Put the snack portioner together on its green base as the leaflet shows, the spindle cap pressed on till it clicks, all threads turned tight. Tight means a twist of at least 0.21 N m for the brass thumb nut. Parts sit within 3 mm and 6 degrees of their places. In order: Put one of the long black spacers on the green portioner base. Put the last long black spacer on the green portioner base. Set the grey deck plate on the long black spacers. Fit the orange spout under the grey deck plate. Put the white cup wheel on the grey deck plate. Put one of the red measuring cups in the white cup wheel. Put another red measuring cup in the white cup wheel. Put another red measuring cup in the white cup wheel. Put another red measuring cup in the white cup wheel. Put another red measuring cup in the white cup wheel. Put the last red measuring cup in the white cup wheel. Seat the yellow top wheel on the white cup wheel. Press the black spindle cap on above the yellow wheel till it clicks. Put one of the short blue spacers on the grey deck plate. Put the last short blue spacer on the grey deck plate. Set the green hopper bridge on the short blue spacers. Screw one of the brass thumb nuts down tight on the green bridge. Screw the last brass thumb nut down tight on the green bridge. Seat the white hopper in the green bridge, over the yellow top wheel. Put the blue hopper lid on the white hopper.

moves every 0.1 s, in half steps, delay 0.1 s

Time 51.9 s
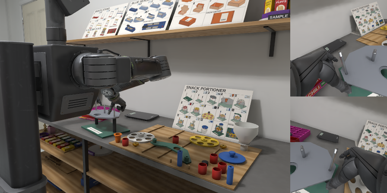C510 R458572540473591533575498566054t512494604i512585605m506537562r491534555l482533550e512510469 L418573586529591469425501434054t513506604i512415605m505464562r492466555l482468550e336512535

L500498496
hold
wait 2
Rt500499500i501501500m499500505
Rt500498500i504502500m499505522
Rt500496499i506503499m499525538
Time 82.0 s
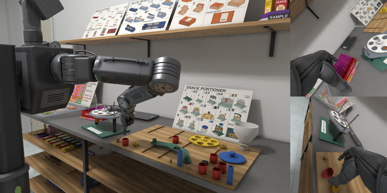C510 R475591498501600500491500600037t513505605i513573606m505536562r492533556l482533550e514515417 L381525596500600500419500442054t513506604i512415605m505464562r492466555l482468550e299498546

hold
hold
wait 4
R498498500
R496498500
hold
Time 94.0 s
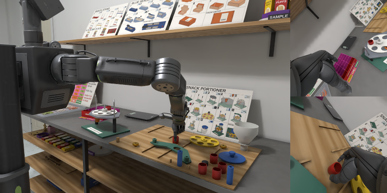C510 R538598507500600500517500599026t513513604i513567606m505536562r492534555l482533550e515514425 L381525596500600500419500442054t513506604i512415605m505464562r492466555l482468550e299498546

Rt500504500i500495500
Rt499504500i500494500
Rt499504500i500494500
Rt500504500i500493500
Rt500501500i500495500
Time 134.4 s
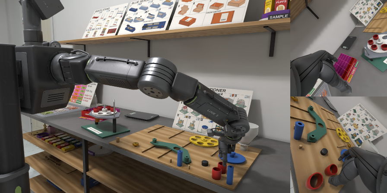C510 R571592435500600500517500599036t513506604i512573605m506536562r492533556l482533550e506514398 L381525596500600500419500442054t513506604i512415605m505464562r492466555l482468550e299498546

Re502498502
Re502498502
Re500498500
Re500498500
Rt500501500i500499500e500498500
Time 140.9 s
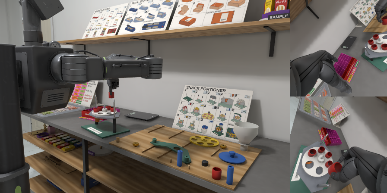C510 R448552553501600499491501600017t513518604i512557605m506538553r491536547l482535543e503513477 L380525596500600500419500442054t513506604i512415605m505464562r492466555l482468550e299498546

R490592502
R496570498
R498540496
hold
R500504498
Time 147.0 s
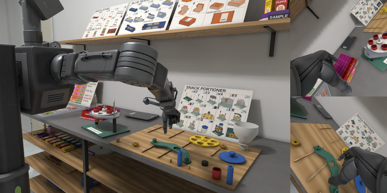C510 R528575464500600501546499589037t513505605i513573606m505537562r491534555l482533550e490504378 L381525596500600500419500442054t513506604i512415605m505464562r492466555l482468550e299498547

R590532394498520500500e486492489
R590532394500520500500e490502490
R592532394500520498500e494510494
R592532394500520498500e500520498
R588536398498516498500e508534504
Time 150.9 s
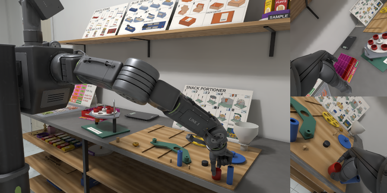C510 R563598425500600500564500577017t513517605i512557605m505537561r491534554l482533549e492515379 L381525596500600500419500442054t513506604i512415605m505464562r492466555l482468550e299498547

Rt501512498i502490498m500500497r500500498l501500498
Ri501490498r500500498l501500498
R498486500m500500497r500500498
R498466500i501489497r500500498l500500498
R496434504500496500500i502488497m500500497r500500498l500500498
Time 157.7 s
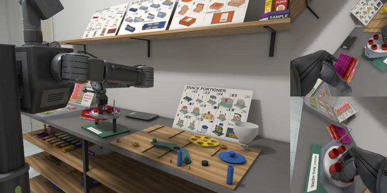C510 R433573552502600499492501600017t512518604i512558606m505538553r492536547l482535543e496520485 L380525596500600500419500442054t513506604i512415605m505464562r492466555l482468550e298498546

Rt500499500i500501500
R500498498t500498500i500501500
R500494498t500498500i500502500
R502476498500502500500t500495500i500506500m500500501r500499501l500499501
R506454496500504500500t501490500i500511500m500499505r500499504l500498502
R528428489500508500500t501486500i500515500m500498506r500499503l501498505
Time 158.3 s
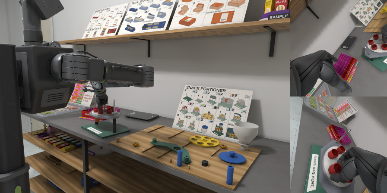C510 R434569552502600499493501600030t512509605i512568606m505537556r492535550l482534544e497518485 L381525596500600500419500442054t513506604i512415605m505464562r492466555l482468550e299498546

R551416480500512500500t500484500i500517500m500499506r500499505l500500503
R587426470500518500500t500487500i500514500m500500505r500499504l500500502e548452440
R611450464500520500500r500500504l500500501
R628476459500520500500r500500502l501499503
R634496457500520500500l500500501
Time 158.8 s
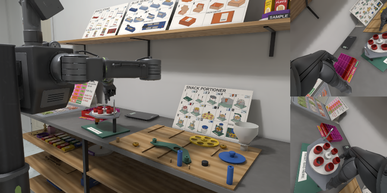C510 R454557546501600499506501600053t512494605i512583606m505536562r492534555l482533549e506511472 L381525596500600500419500442054t513506604i512415605m505464562r492466555l482468550e299498546

R634510455500520500500l500500501
R634520457500520500500l500500501e536502398
R632526457500520500500
R632530457500520500500
R630534457500520500500
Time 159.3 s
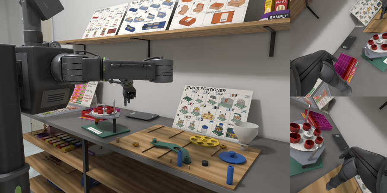C510 R480561538500600499519500598053t512494605i512583606m505536562r492534555l482533550e514512450 L381525596500600500419500442054t513506604i512415605m505464562r492466555l482468550e299498546

R630538457500520500500
R628540459500520498500
R628542459500520498500
R626542459500520498500e500504452
R628542459500520500500
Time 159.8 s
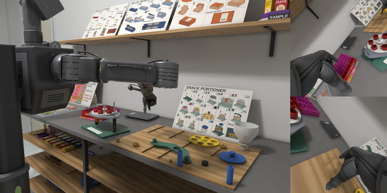C510 R508570530500600499533501594053t512494605i512583606m505536562r492534555l482533550e516515435 L381525596500600500419500442054t513506604i512415605m505464562r492466555l482468550e299498546

R626544457500520500500
R628544457500520500500
R626544457500520498500
R626542459502520498500
R626542459502520498500
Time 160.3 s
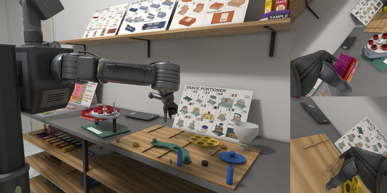C510 R535580522500600499546501589053t512494605i512583606m505536562r492534555l482533550e515516429 L381525596500600500419500442054t513506604i512415605m505464562r492466555l482468550e299498546

R627542461502520498500
R627542461500520498500e501512526
R625542461500520498500
R623542461500516498500
R613544465502510498500
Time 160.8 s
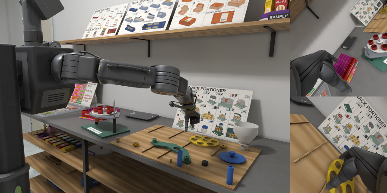C510 R562589514499600499558501581053t512494605i512583606m505536562r492534555l482533550e515520433 L381525596500600500419500442054t513506604i512415605m505464562r492466555l482468550e299498546

R589544472
R561542482
R532530491500502498500
hold
hold
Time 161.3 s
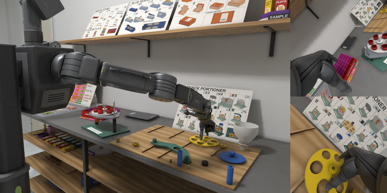C510 R576597510500600500560500580053t512494605i512583606m505536562r492534555l482533550e514527441 L381525596500600500419500442054t513506604i512415605m505464562r492466555l482468550e299498546

hold
hold
hold
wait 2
R494498500
hold
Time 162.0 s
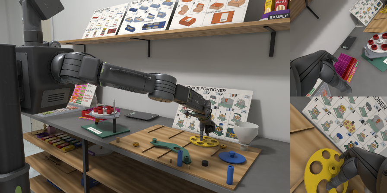C510 R576597510500600500560500580053t512494605i512583606m505536562r492534555l482533550e514527441 L381525596500600500419500442054t513506604i512415605m505464562r492466555l482468550e299498546

R494498500
hold
hold
hold
R500508498500500506500
R502518498500500512500
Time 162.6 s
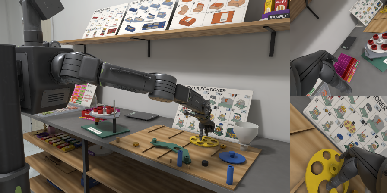C510 R575597510499600500560501580053t512494605i512583606m505536562r492534555l482533550e514527441 L381525596500600500419500442054t513506604i512415605m505464562r492466555l482468550e299498546

R500526498
R500524498500500506500
R498516498
hold
hold
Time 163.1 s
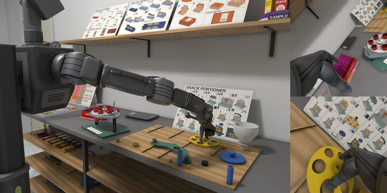C510 R575602510494600500560504580053t512494605i512583606m505536562r492534555l482533550e512531446 L381525596500600500419500442054t513506604i512415605m505464562r492466555l482468550e299498546

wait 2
R498500500t500504500i500497500
R498502500i500497500
Rt500504500i500499500
Rt500504500i500503499
Rt500504500i500507499
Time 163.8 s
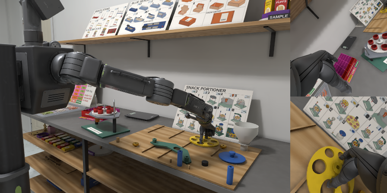C510 R575602510494600500560504580046t512499605i512579607m505536562r492534555l482533550e512531447 L381525596500600500419500442054t513506604i512415605m505464562r492466555l482468550e299498546

Rt500504500
Rt500501500i500503499
Rt500504500i500495501m500500499r500500499l500500499
Rt500510500i500488502m500500497r500500497l500500498
Rt501512500i501487502l501500498
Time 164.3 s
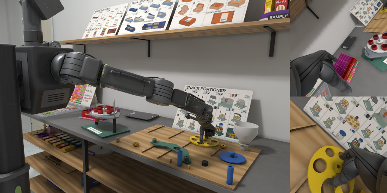C510 R575602510494600500560504580043t513503605i512582606m505536561r492534555l482533549e512531447 L381525596500600500419500442054t513506604i512415605m505464562r492466555l482468550e299498546

Rt501511500i501488501m500500497l501501498
Ri501488501m500500497r500500498l501501498
R498488498t500510500r500500498l500500498
R496470498i501488501m500500497r500500498l500500498
R484442505500496500500r500500498l500500498
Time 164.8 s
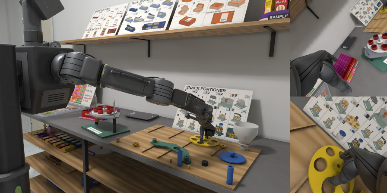C510 R575602510494600500560504580040t513505605i513579606m505536557r492534551l482534546e512530446 L381525596500600500419500442054t513506604i512415605m505464562r492466555l482468550e299498546

R464420511500494500500
R437408521500492498500t501511500i500489501m500501498r500501498l500500498e518436443
R415410529500492498500e512438443
R399418536500490500500e506448454
R390426540500490500500e503462466
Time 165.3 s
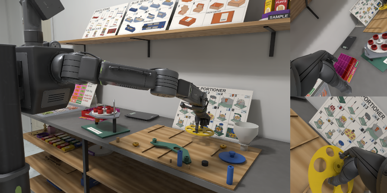C510 R565586514496600499557503582041t513505605i513579606m505537553r492535548l482534543e515518434 L381525596500600500419500442054t513506604i512415605m505464562r492466555l482468550e299498546

R386434543500490500500r499501499l500501500e501472478
R384438545502490500500e502476490
R382444545502490500500
R380446545502490500500
R380448545500490500500
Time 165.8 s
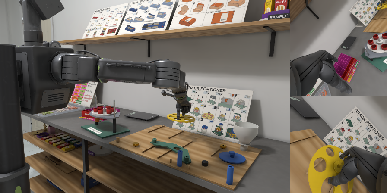C510 R541572523497600500551502586041t513505605i513579606m505537553r491535547l482535543e516513431 L381525596500600500419500442054t513506604i512415605m505464562r492466555l482468550e299498546

R380448547500490500500
R380450547500488500500
R380450547500488500500e502482546
R380452545500490500500e500480554
R380452545500490500500e496476560
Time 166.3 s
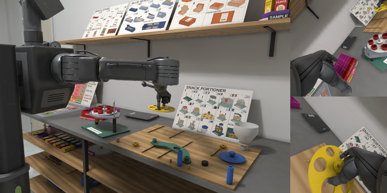C510 R516562533498600500544501590041t513505605i513579606m505537553r491535547l482535543e516510438 L381525596500600500419500442054t513506604i512415605m505464562r492466555l482468550e299498546

R380452545500490500500
R382452545500490498500
R382456545502490498500
R382458545502490498500
R382462545502490500500
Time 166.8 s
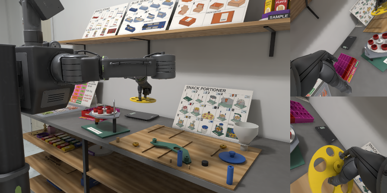C510 R491553543500600500538500593041t513505605i513579606m505537553r491535547l482535543e513506454 L381525596500600500419500442054t513506604i512415605m505464562r492466555l482468550e299498546

R382464545500490500500e468466591
R382470543500492500500e460442590
R382476543500494500500e448426592
R384484543e440430591
R386492543e434450591
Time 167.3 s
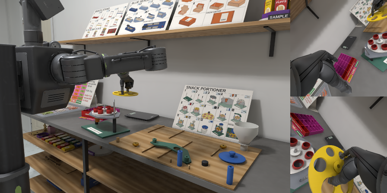C510 R465546553500600500532500595041t513505605i513579606m505537553r491535547l482535543e504495473 L381525596500600500419500442054t513506604i512415605m505464562r492466555l482468550e299498546

R390508540e429464587
R393526538e425480585
R409548534e433500575
R427570525e445526564
R451578516e462540548
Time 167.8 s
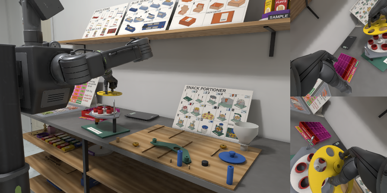C510 R443551562500600499532501595041t513505605i513579606m505537553r491535547l482535543e489492490 L380525596500600500419500442054t513506604i512415605m505464562r492466555l482468550e299498546

R472572507e477542531
R490554500
R496530498
hold
hold
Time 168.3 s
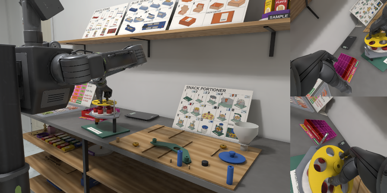C510 R437564564500600500532500595041t513505605i513579606m505537553r491535547l482535543e486498494 L381525596500600500419500442054t513506604i512415605m505464562r492466555l482468550e299498546

hold
R502498496
hold
R502500494500498498500
R502504492498496492500
R502512490496496490500
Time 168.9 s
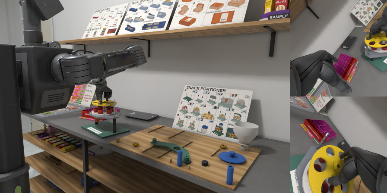C510 R437564563500600500531500595041t513505605i513579606m505537553r491535547l482535543e486498494 L381525596500600500419500442054t513506604i512415605m505464562r492466555l482468550e299498546

R500520492
R500526494
R502528496
R502524498
hold
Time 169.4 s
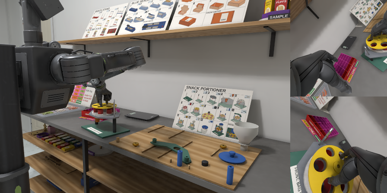C510 R438569563504600498530501595041t513505605i513579606m505537553r491535547l482535543e485500495 L380525596500600500419500442054t513506604i512415605m505464562r492466555l482468550e299498546

hold
hold
hold
hold
hold
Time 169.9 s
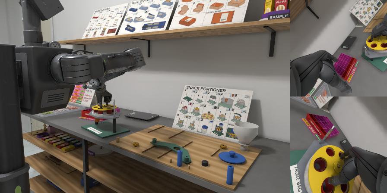C510 R438570563504600498530501595041t513505605i513579606m505537553r491535547l482535543e485501496 L380525596500600500419500442054t513506604i512415605m505464562r492466555l482468550e299498546

R502498496
R504498496
R504498494
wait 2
Rt498511499m500500499r500501499l500500499
R502498496
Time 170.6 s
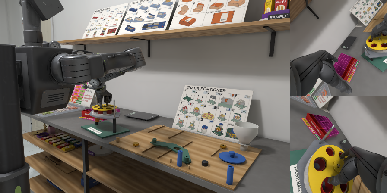C510 R438570562504600498530501595040t514505605i513579606m505537553r491535547l482535543e486501495 L380525596500600500419500442054t513506604i512415605m505464562r492466555l482468550e299498546

hold
Rt499506500i500494501
Rt500501500i500499500l500500501
R502496496t500499500i500501500m500500501
Rt500498500i500501500
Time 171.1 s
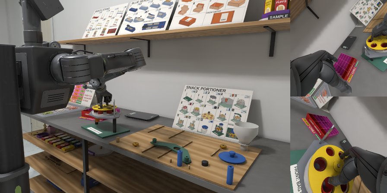C510 R438570562504600498530501595042t514505605i513581606m505537552r491536547l481535543e486501495 L380525596500600500419500442054t513506604i512415605m505464562r492466555l482468550e299498546

Rt500498500i500501500
Rt500497500i500502500
R500494498i500502500
R500482498t500495501m500500502r500499502l500500501
R500478498t500494500m500499505r500498503l501499503
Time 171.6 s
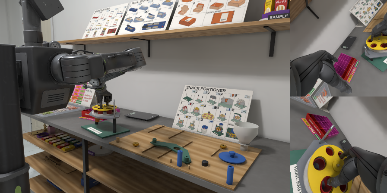C510 R438570562504600498530501595047t514501605i513584606m505537553r491536547l481535543e486500495 L381525596500600500419500442054t513506604i512415605m505464562r492466555l482468550e299498546

R502482496t499495500m500499506r500498506l500500503
Rm500500505r500500504l501499504e498490500
Rm500500504r500500502
Rr500500502
Rl500500501
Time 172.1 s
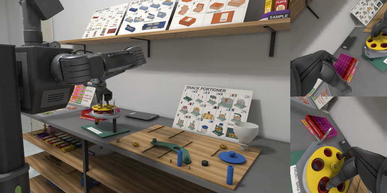C510 R438567562504600498530501595053t513495605i513584606m505536562r492534553l482533548e486498495 L380525596500600500419500442054t513506604i512415605m505464562r492466555l482468550e299498546

R500498498m500500501r500499503l500499502
R498496502t500506500i500494500
R498492506t500510500i500490500r500500501
R498492506t500510499i500491499
Rt500508499i500491499
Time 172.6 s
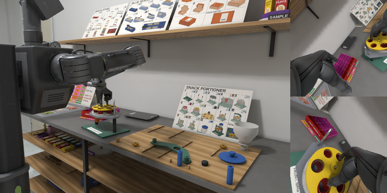C510 R438566563504600498530501595039t513504605i513574606m505536562r492534555l482532550e485498495 L380525596500600500419500442054t513506604i512415605m505464562r492466555l482468550e299498546

Rt500508500i500496500
Rt500504500i500495500
Rt500503500i499496500
Rt500500499i500498500
Rt500499500i500499500
Rt500502500i500497500
